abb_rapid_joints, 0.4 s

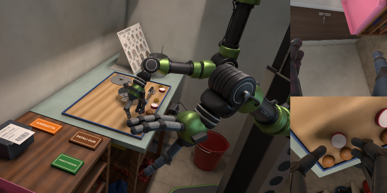R joints 4 -5 97 29 -63 132, 482 -201 64, 0 0 -100, -79 -62 0, 45, tips 0 -32 146, 12 31 147, -12 31 146. L joints 11 -6 129 0 -92 0, 565 317 324, 92 18 -34, -33 -6 -94, 126, tips 0 75 145, 12 -74 147, -12 -74 147. Torso joints 749. Base. Camera 672 670 663, -22 -84 -49, -97 19 12
T_ROB_R: MoveAbsJ [3.8,-5.3,97.4,28.5,-63.3,131.6], vmax, fine, tool0;
T_ROB_R: g_MoveTo 45.5;
T_ROB_R: Set_thumb [0.0,-31.7,145.6];
T_ROB_R: Set_index [11.5,31.1,146.6];
T_ROB_R: Set_middle [-11.5,30.7,146.2];
T_ROB_L: MoveAbsJ [11.2,-6.1,128.7,-0.1,-92.2,0.0], vmax, fine, tool0;
T_ROB_L: g_MoveTo 126.1;
T_ROB_L: Set_thumb [0.0,75.2,145.4];
T_ROB_L: Set_index [11.5,-74.1,146.5];
T_ROB_L: Set_middle [-11.5,-74.1,146.5];
Set_torso [748.6];
Set_base [0.0,0.0,0.0];

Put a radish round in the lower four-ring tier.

T_ROB_R: MoveAbsJ [3.8,-4.7,90.4,30.4,-57.7,127.9], vmax, fine, tool0;
T_ROB_R: g_MoveTo 46.0;
T_ROB_R: Set_thumb [0.0,-31.9,145.7];
T_ROB_R: Set_index [11.5,31.4,146.7];
T_ROB_R: Set_middle [-11.5,31.2,146.5];
Set_base [-0.1,-0.1,0.0];
